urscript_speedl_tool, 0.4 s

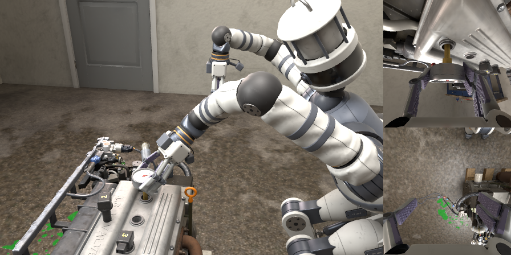R 105 455 1113, 0 100 0, -13 0 -99, 120. L -126 530 702, -67 64 -36, 48 0 -88, 66. Camera 1167, 1 46 89, 100 -1 0

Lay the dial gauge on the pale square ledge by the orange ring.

speedl(in_tool([0.000, 0.000, 0.000, 0.00, 0.00, 0.00]), a=5) # right
rq_move(0) # right
speedl(in_tool([-0.008, 0.002, -0.007, -0.72, -0.02, -0.62]), a=5) # left
rq_move(135) # left
